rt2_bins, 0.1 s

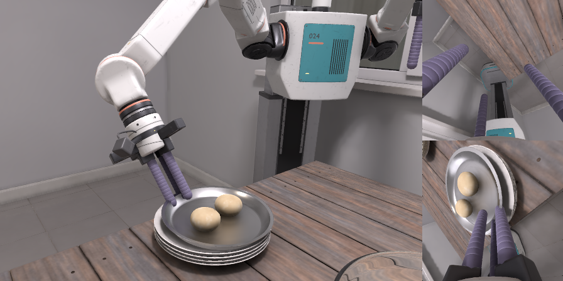R 652 -575 56, 39 41 -82, 36 -89 -27, 20. L 657 -74 301, 0 0 -100, 0 -100 0, 116. Camera 1183 -636 332, -93 20 -30, 21 98 3

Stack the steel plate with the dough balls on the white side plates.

0 126 126 128 128 128 128 196 128 128 128 128 128 128 0
